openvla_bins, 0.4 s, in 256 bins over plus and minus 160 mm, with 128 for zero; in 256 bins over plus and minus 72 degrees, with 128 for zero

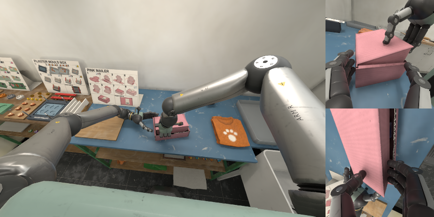R 4 128 699, -10 37 92, 13 92 -36, 49, tips 0 -42 145, 23 25 146, 0 25 146, -23 25 147. L -64 99 765, 96 28 -5, -22 61 -76, 119, tips 0 69 145, 23 -68 147, 0 -68 147, -23 -68 146. Base. Head 6 49. Camera 1539, 0 -65 -76

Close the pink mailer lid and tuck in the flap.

129 133 121 127 128 126 102 128 124 128 128 130 128 128 131 129 128 131 128 128 128 128 128 128 128 242 128 128 128 128 128 128 128 128 128 128 128 128 128 128 128 128 128
